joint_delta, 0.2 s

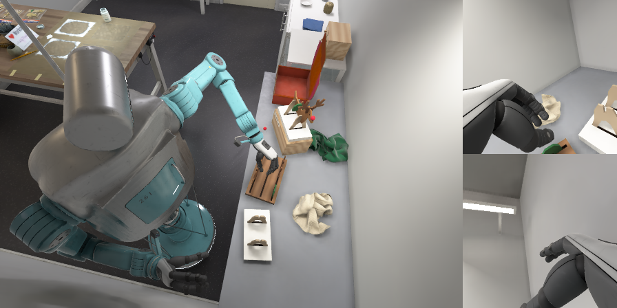R joints -16 11 -19 133 -157 -9 -156, 390 -90 429, 72 70 4, 39 -45 80, 96, tips 15 -12 123, 21 106 124, 4 106 125. L joints -54 64 28 133 33 -30 62, 346 350 227, 23 -36 -90, -97 -20 -17, 15, tips 15 -32 124, 22 -62 125, 4 -62 125. Torso joints 440. Base. Camera 472 -92 1108, -28 42 -86, 82 58 1

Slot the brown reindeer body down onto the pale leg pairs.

R500499500500500502499500 L421439603487665472362501t500500500i500500500m500500500 B500500500
